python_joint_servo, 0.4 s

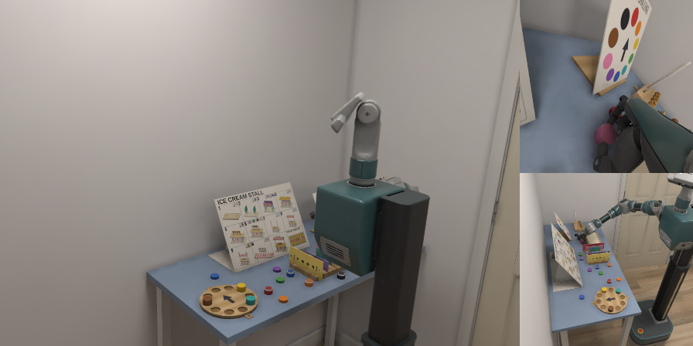R joints 48 64 -73 79 33 -65 97, 533 -500 11, 0 -3 -100, 45 -89 2, 18, tips 17 24 107, 17 69 108, 6 45 62, -10 43 56, -22 42 51. Torso joints 751. Base. Camera -730 1030 910, 73 -62 -28, -64 -77 4
arm.servo_j([0.831, 1.117, -1.276, 1.378, 0.580, -1.126, 1.689])
arm.gripper.move(0.018)
arm.move_thumb(0.017, 0.024, 0.107)
arm.move_index(0.017, 0.069, 0.108)
arm.move_middle(0.006, 0.045, 0.062)
arm.move_ring(-0.010, 0.043, 0.056)
arm.move_little(-0.022, 0.042, 0.051)
torso.move(0.751)
base.move(0.000, 0.000, 0.000)

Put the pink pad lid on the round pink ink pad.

arm.servo_j([0.853, 1.138, -1.258, 1.392, 0.604, -1.147, 1.651])
arm.gripper.move(0.027)
arm.move_thumb(0.016, 0.018, 0.107)
arm.move_index(0.017, 0.076, 0.108)
arm.move_middle(0.006, 0.044, 0.066)
arm.move_ring(-0.010, 0.042, 0.057)
arm.move_little(-0.022, 0.041, 0.054)
